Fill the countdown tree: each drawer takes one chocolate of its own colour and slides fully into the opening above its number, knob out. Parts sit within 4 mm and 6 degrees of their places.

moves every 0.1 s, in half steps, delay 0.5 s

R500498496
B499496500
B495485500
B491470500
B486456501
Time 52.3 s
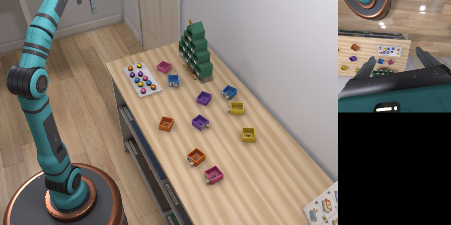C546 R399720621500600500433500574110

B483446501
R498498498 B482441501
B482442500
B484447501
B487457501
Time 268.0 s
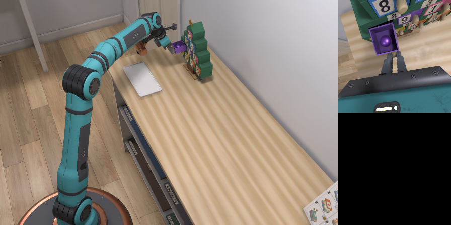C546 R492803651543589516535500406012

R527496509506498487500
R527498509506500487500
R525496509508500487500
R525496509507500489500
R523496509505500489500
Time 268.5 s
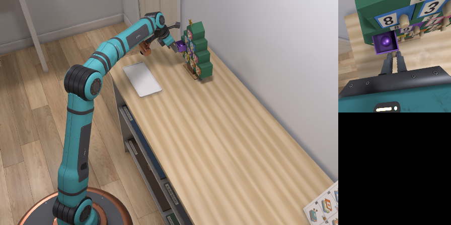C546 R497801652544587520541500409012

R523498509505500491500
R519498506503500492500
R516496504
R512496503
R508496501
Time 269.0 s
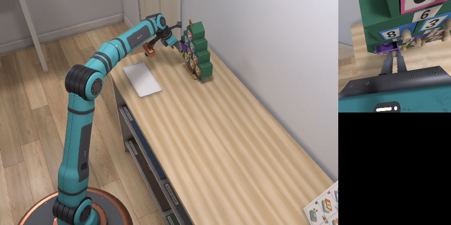C546 R503801655552582524542500409012

hold
hold
R502496498502500500516
hold
hold
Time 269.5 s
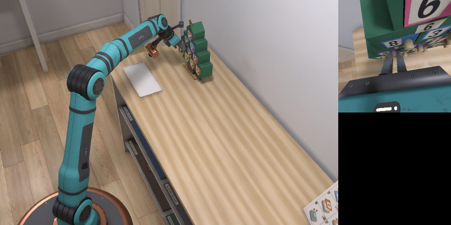C546 R507802657555580525542500409012

hold
R493496491
R478492483
R461480475500502498500
R450460468500502496500
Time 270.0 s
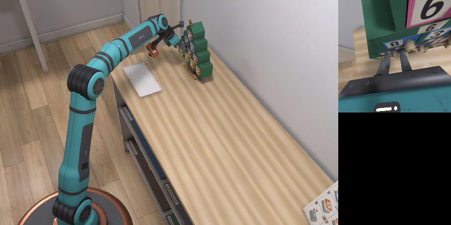C546 R506802657554580526542501409027

R446432463503500490500
R443398455506498483500
R438370450511498477540
R438360450511498475540
R449380458511498479540
R464410467508500485522
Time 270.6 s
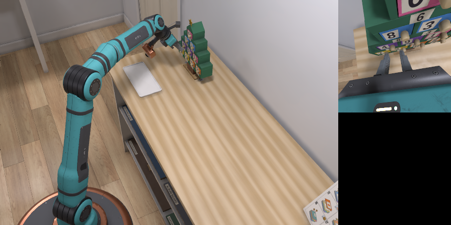C546 R500798653556579526541500409028

R478448479
R489474491500500496500
R497490496
hold
hold
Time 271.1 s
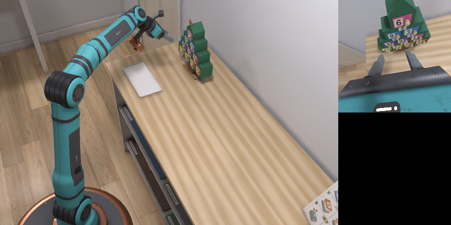C546 R487771643567566532543500410068

hold
hold
hold
hold
hold
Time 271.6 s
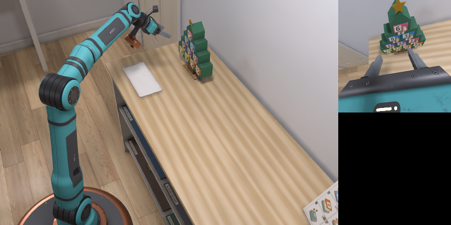C546 R485767642569564533543500410070

hold
hold
hold
hold
hold
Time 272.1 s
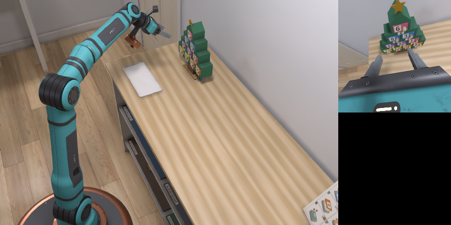C546 R485767642569564533543500410070

hold
hold
hold
hold
hold
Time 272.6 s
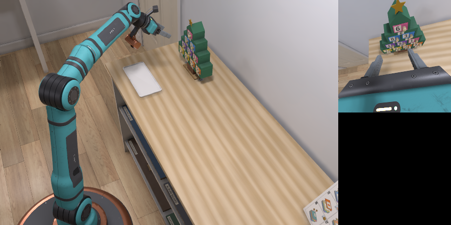C546 R485767642569564533543500410070

done
